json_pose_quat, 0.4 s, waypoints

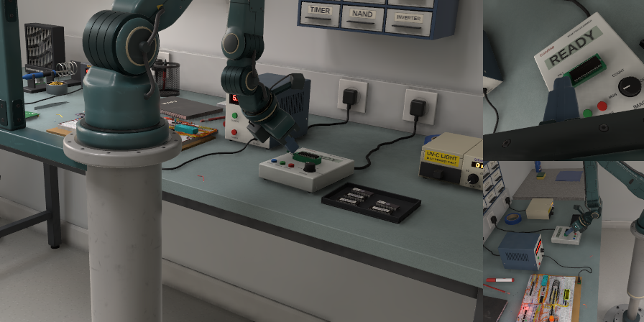R 414 -59 64, 71 -12 -70, -35 -91 -20, 0. Camera -664 -669 426, 79 53 -31, 57 -82 4
{"arm": {"position": [0.414, -0.059, 0.064], "rotation": [0.022, -0.898, 0.205, -0.389], "gripper": 0.000}}

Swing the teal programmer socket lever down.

{"arm": {"position": [0.414, -0.055, 0.057], "rotation": [0.021, -0.898, 0.205, -0.389]}}
